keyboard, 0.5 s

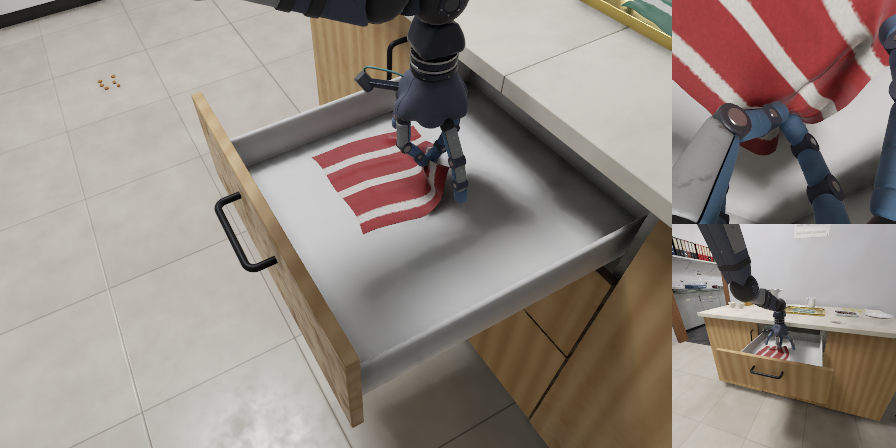R 102 535 572, 2 100 0, 91 -2 42, 0, tips 0 -6 147, 90 0 145, 0 7 147, -89 0 145. Base. Camera 1204, -5 77 64, 100 6 0

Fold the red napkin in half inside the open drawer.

> a59 r21 w2 i3 l6
